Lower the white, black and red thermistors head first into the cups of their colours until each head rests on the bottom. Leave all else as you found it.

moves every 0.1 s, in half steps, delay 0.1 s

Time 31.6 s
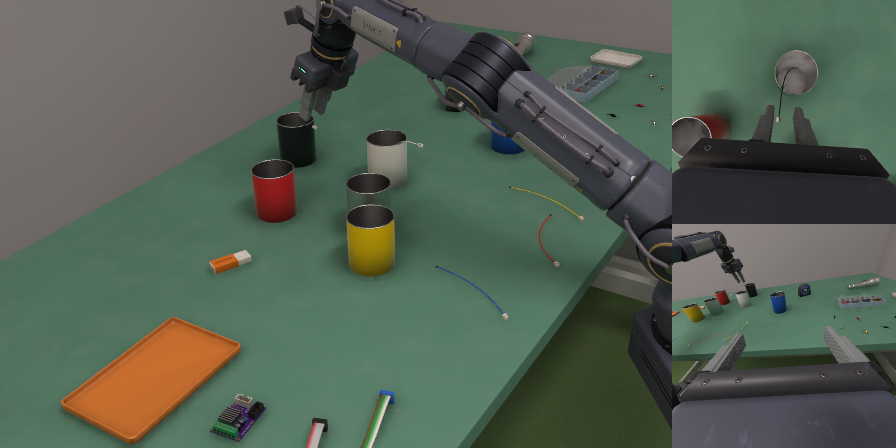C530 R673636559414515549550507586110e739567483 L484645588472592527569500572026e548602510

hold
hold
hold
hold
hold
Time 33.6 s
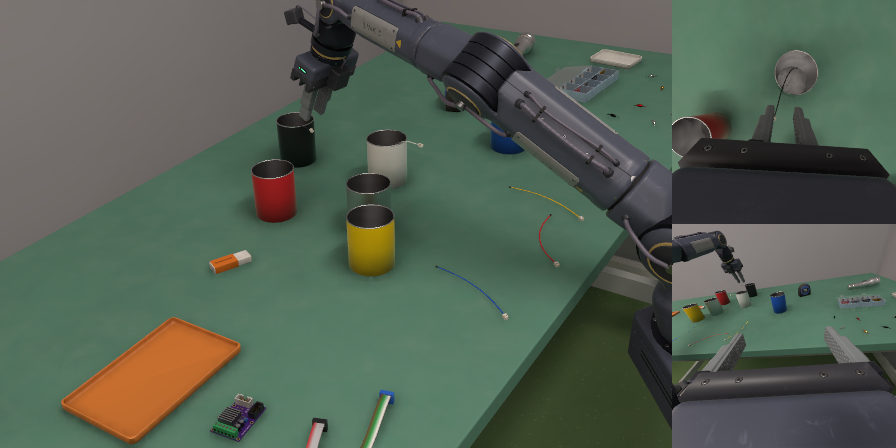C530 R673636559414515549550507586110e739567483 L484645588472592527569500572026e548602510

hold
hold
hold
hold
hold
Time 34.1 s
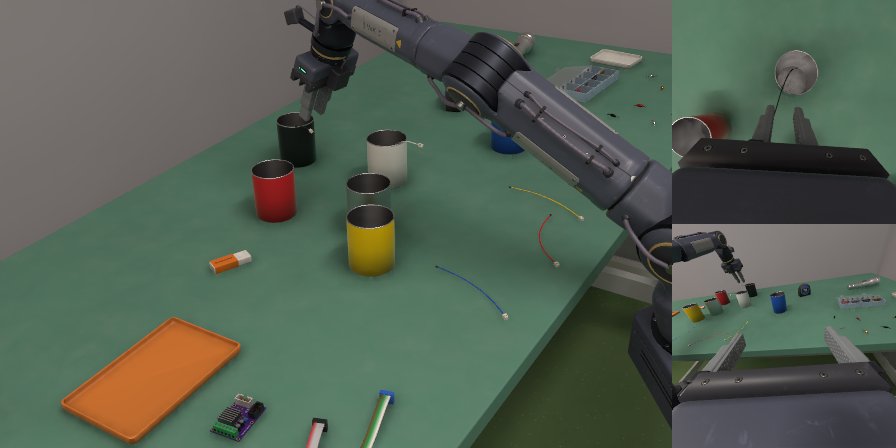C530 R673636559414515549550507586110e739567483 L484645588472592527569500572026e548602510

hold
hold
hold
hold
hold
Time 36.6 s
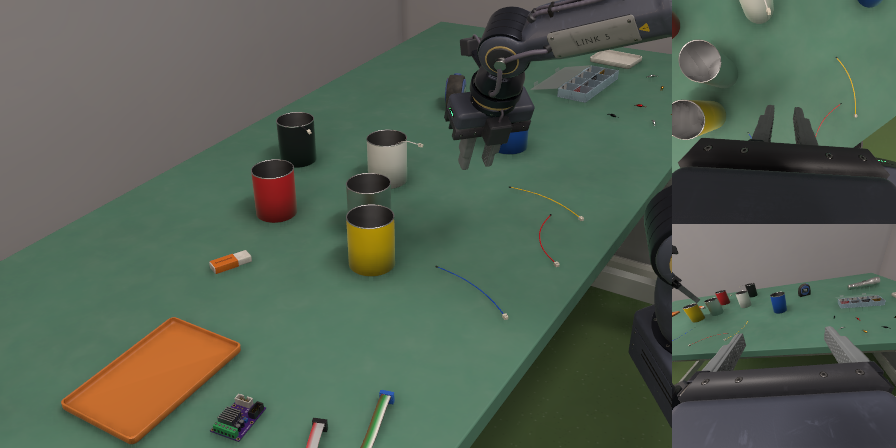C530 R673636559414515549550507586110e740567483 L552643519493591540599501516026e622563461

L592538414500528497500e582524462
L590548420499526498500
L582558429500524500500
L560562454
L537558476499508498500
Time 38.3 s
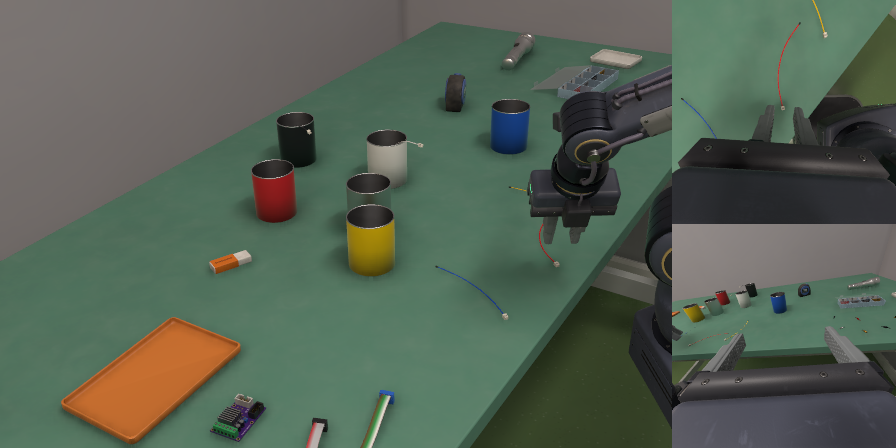C530 R674636559414515549550507586110e739567483 L575661500502591541600500495026e636569452

L500546510
L499540511
L498530507
L501522504
L501510502
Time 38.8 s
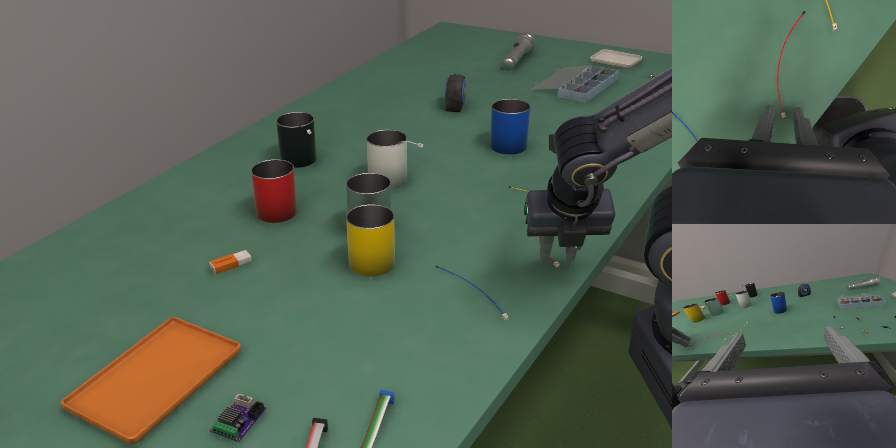C530 R673636559414515549550507586110e739567483 L575671502502591541600500495026e626566453

hold
hold
L499500498498500501474
hold
L500500500
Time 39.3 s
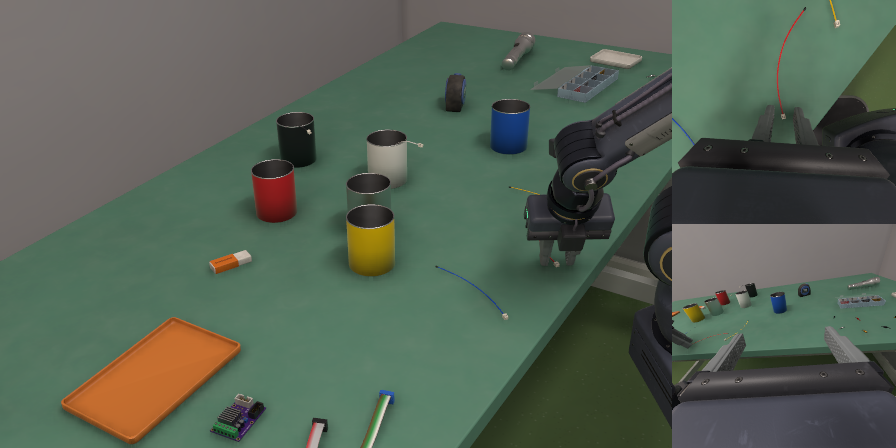C530 R673636559414515549550507586110e739567483 L575672503502592540600500495026e625566453

hold
hold
hold
hold
hold
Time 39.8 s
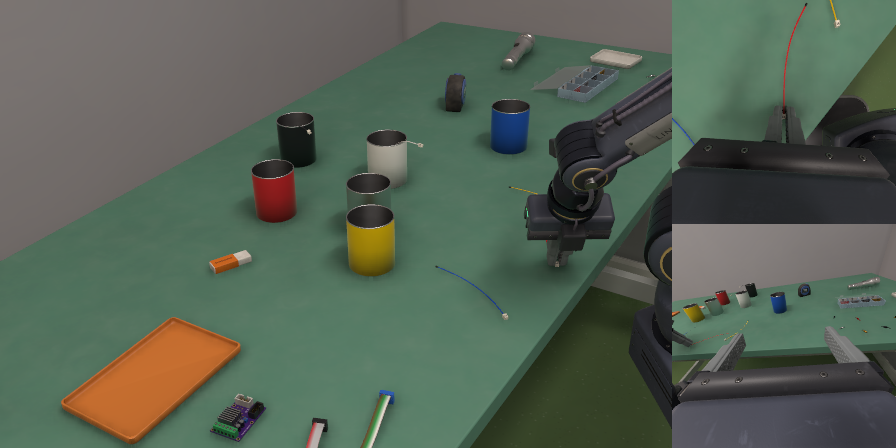C530 R673636559414515549550507586110e739567483 L575672503502592540600500495005e626566453

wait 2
L500484500
L500466500
L499442498
L497422500502500499500e565520496
L487406503502496499500e554518501
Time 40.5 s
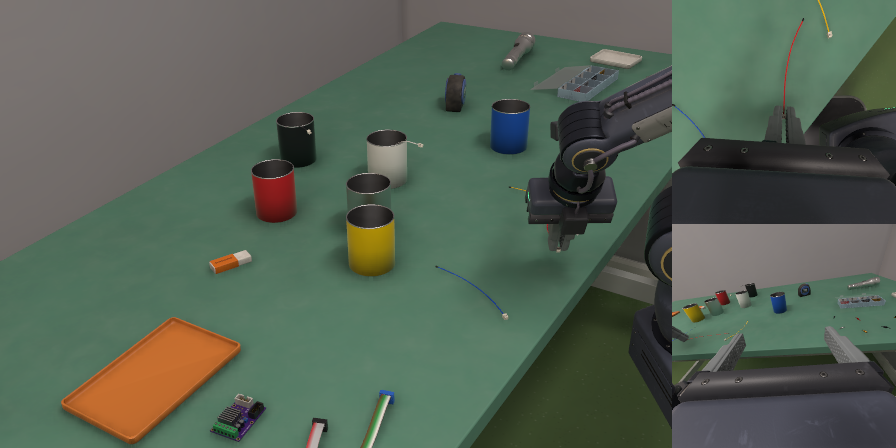C530 R673636559414515549550507586110e739567483 L575661503501591540600501495005e636569452

L472398506502492499500e535508519
L453396511502488499500e506494528
L437398516502484499500e482484532
L417402523502480499500e456478531
L404410526503476500500e440474534
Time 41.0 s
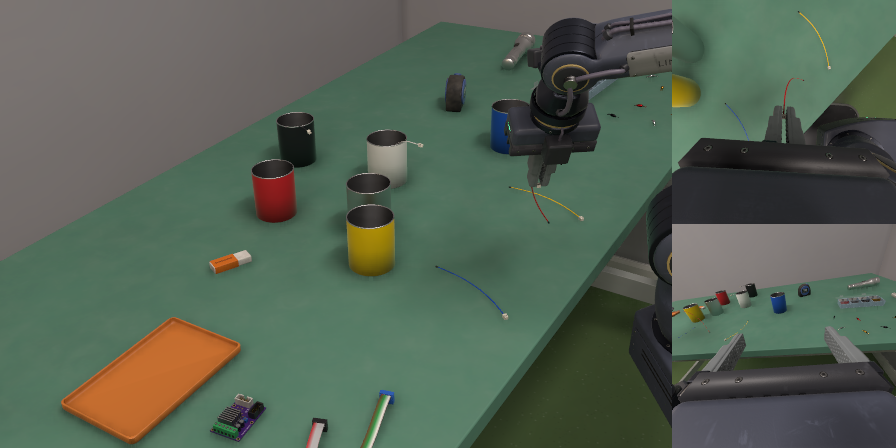C530 R674636559414515549550507586110e739567483 L562636506497591541600500507005e637567458

L394418526503474500500e431474535
L394430526503472500500e427478533
L397448527503472500500e425484530
L397462527501474502500e422486527
L396480525502474503500e421490525
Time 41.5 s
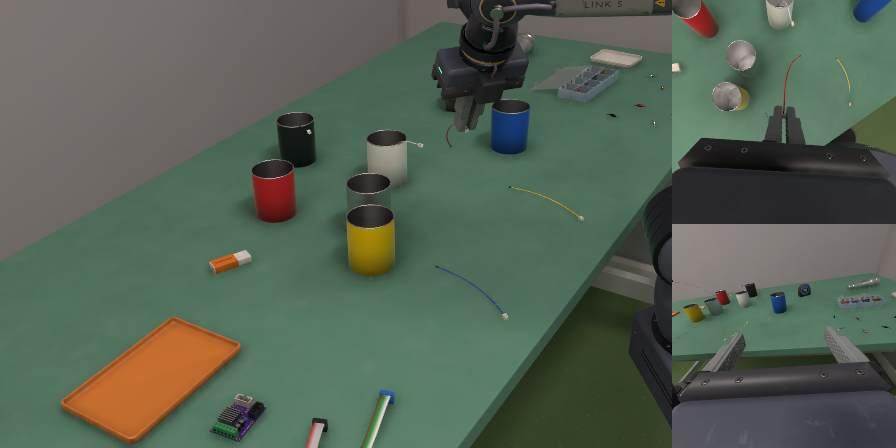C530 R673636559414515549550506586110e739567483 L536619513488591540595500530005e618562467

L397492524502474503500
L397500524504472502500
L397502527503472500500
L398506525501474502500
L398506525501474502500
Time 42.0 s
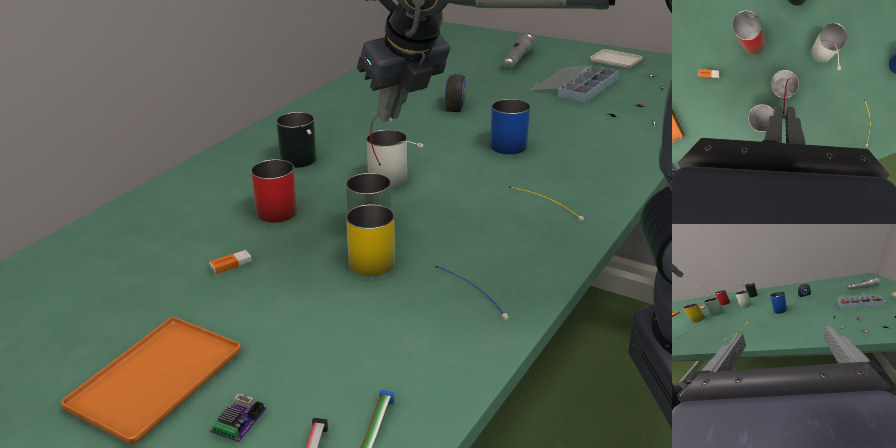C530 R673636559414515549550507586110e740567483 L509619521478590537586500552005e595563471

L399508523502474503500
L400508524502474503500
L413508522501476504500
L428506518500480503500
L447504513501486502500
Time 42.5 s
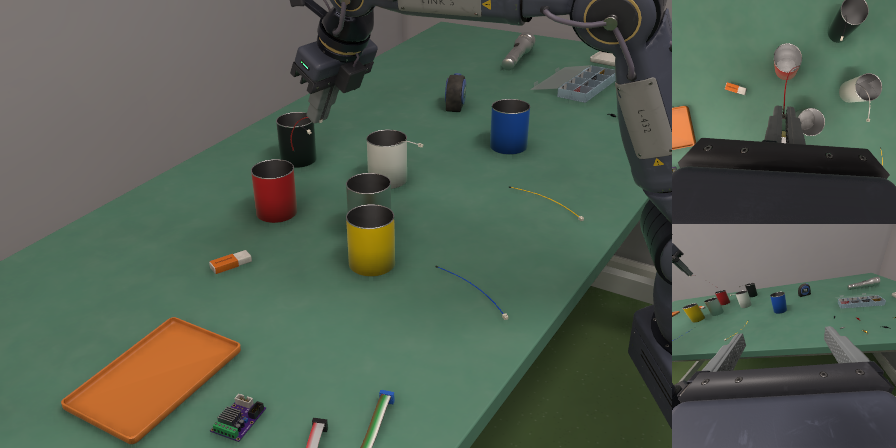C530 R673636559414515549550507586110e739567483 L486621527469590532572500569005e574569473

L462502509501490502500
L481500505
hold
L502498499
hold
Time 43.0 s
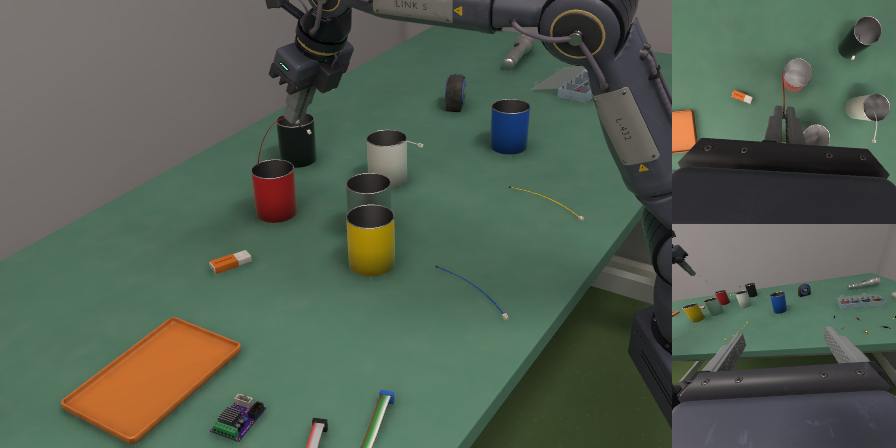C530 R673636559414515549550506586110e739567483 L481621528467589531569500572005e570572474

hold
hold
L503496498
L505496496
hold
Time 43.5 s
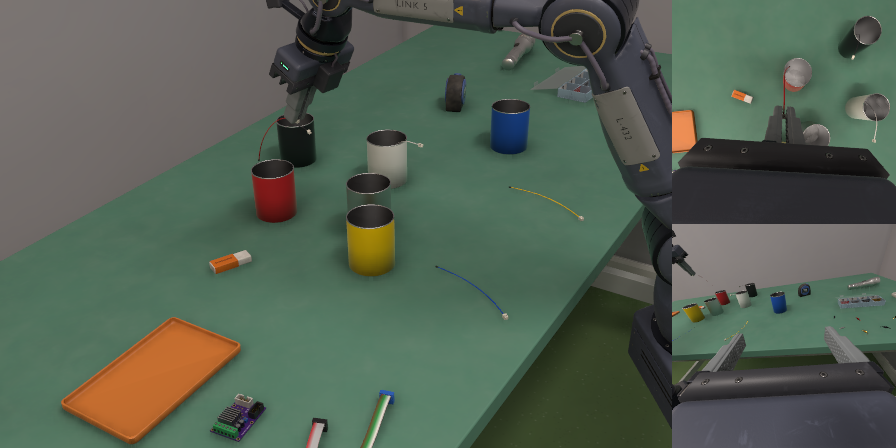C530 R673636559414515549550506586110e740567483 L481621528467589531569500572005e570572474

hold
hold
hold
hold
hold
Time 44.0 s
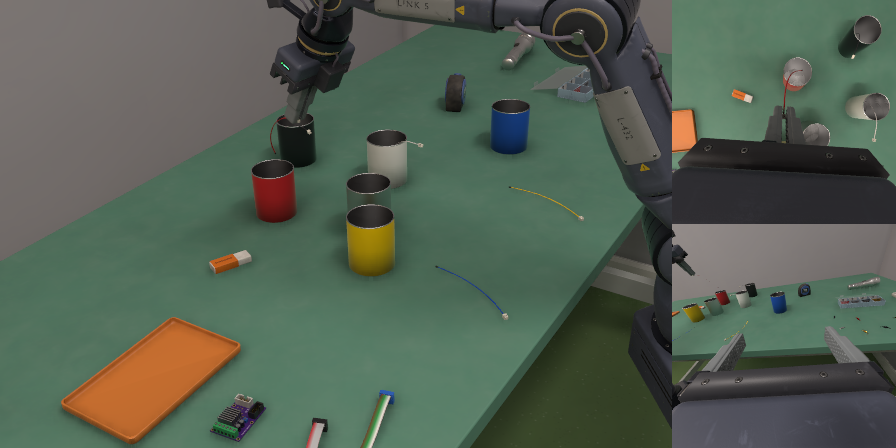C530 R673636559414515549550506586110e740567483 L481621528467589531569500572005e570572474

hold
hold
hold
hold
hold
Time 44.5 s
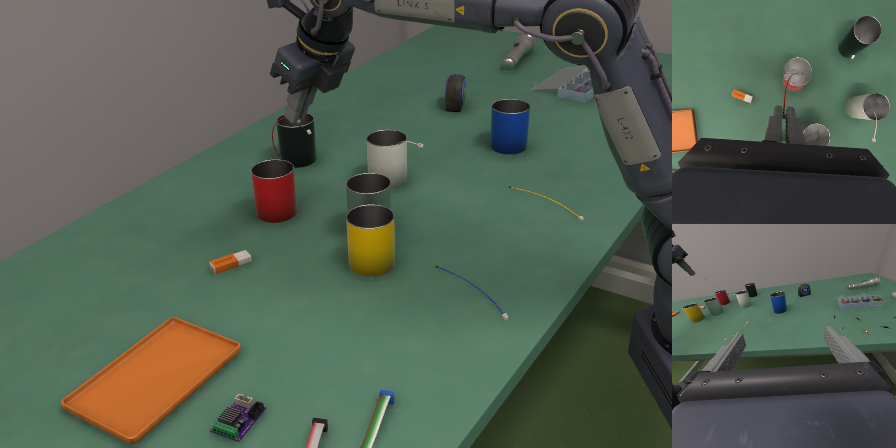C530 R673636559414515549550506586110e740567483 L481621528467589531569500572005e570572474

hold
hold
hold
hold
L498514504496498495500
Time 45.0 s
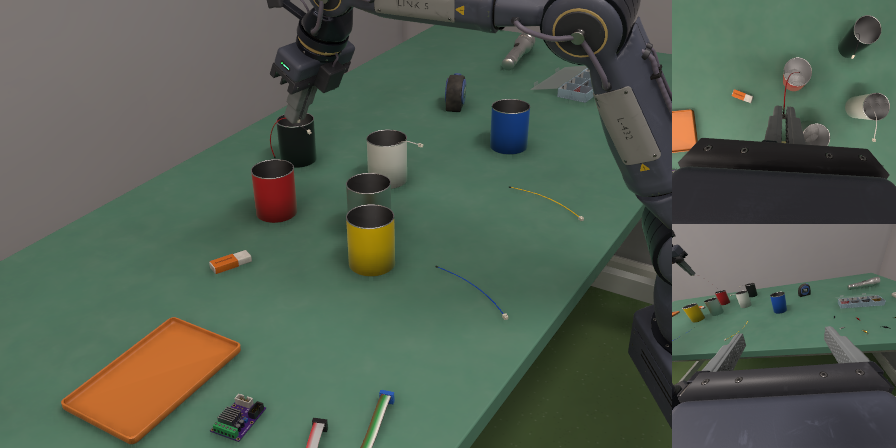C530 R673636559414515549550506586110e740567483 L481621528467589531569500572005e570572474

L494532512494498492500
L491548517490500487500
L489554519487500487500
L487558520487500487500e446540522
L489558521487500487500e446544524
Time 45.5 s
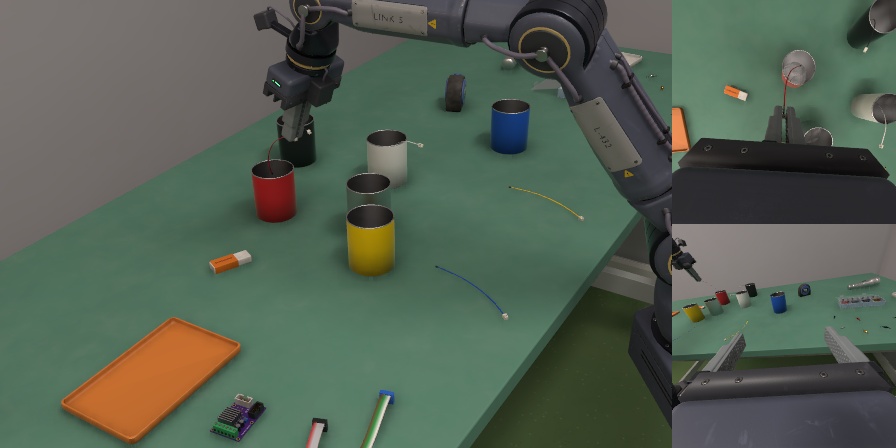C530 R673636559414515549550507586110e739567483 L478633532477595523569500572005e559579479

L489554519487500487500
L492546519489500489500
L495536514491500492500
L496526508494500495500
L500512503
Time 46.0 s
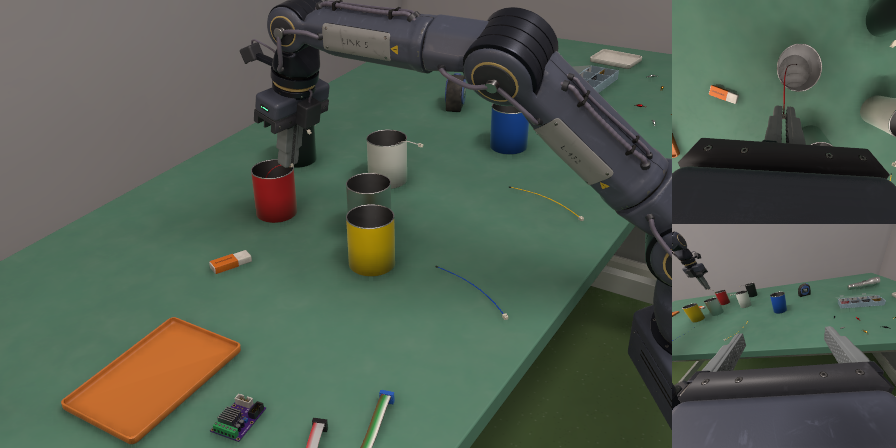C530 R673636559414515549550506586110e739567483 L476645537485598514569500572005e550588485

L500504500499500498500
hold
hold
hold
L503496498500500500521
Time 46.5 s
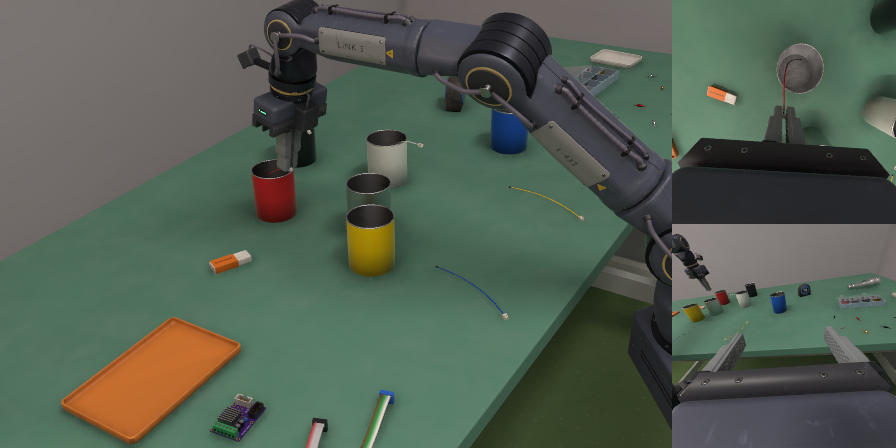C530 R673636559414515549550507586110e739567483 L476646537486598513569500572005e549589486

hold
hold
hold
L502498499
hold
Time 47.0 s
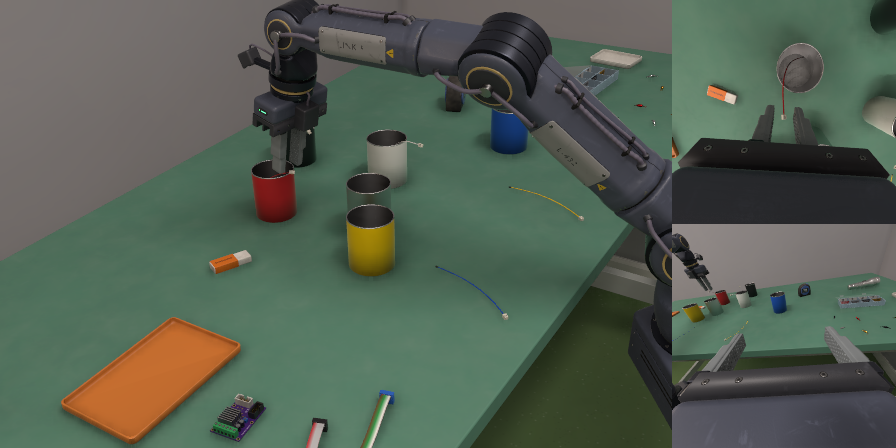C530 R673636559414515549550507586110e740567483 L476645537486598513569500572026e549589486

L502494499
L503474498
L508452497500500500540
L518428491501500502540
L529416485500500500540
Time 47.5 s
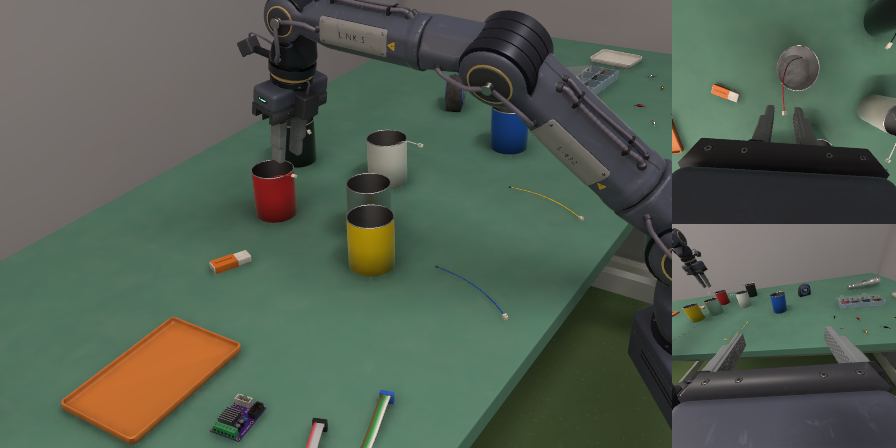C530 R673636559414515549550507586110e739567483 L477637537486598513569500572026e551587486

L543414480500500500540
L550424477500500500540
L552440475500500500540
L544458479502500499540
L526478488502500499536
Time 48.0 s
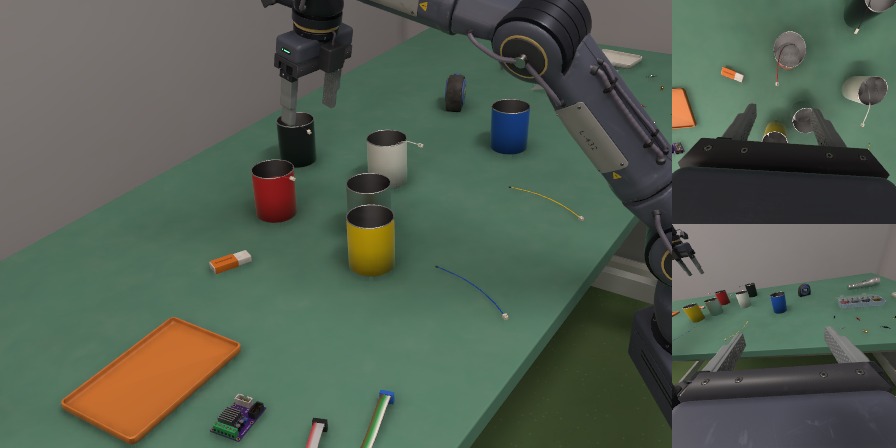C530 R673636559414515549550507586110e740567483 L488620531486598513569500572089e560578481

L511490494500500500500
hold
hold
hold
hold
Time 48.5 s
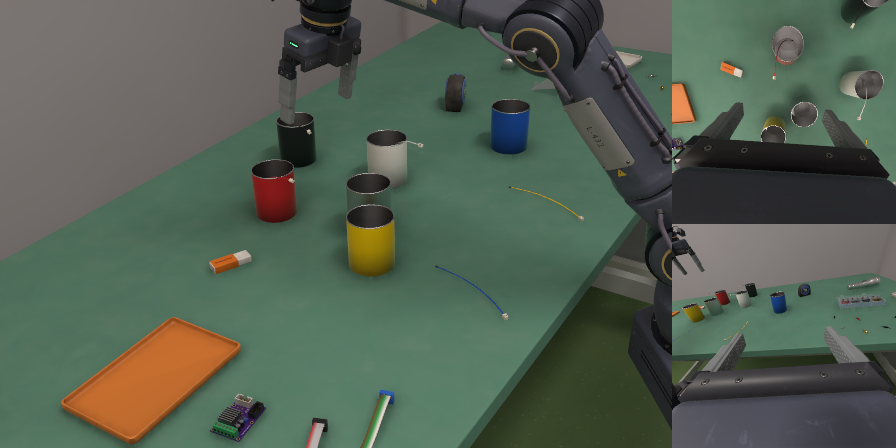C530 R673636559414515549550507586110e739567483 L489619531486598513569500572110e562577481

hold
hold
hold
hold
hold
